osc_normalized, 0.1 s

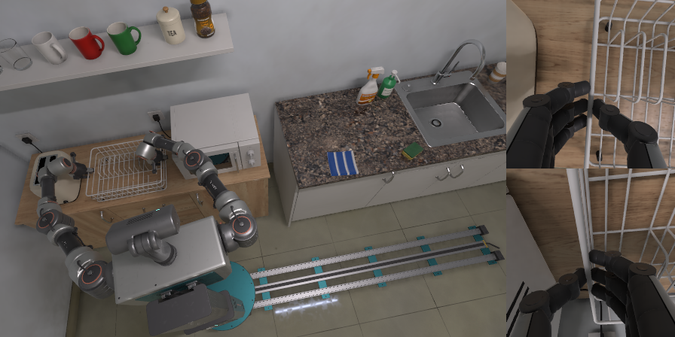R 721 67 943, 34 -5 -94, 15 99 0, 0, tips 0 -11 144, 23 7 146, 0 6 146, -23 6 146. L 782 474 946, 34 -5 -94, -15 -99 0, 0, tips 0 8 145, 23 -9 147, 0 -9 146, -23 -8 146. Base. Camera -213 -258 2270, 46 -10 -88, -32 -95 -5

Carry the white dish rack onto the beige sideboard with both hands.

[0.001, 0.001, -0.019, 0.000, 0.000, 0.000, 1.00, 0.000, 0.000, 0.000, 0.000, 0.000, 0.000, 0.000, 0.000, 0.000, 0.000, 0.000, 0.000, 0.000, 0.000, -0.018, 0.000, 0.000, 0.000, 1.00, 0.000, 0.000, 0.000, 0.000, 0.000, 0.000, 0.000, 0.000, 0.000, 0.000, 0.000, 0.000, 0.000, 0.000, 0.000]
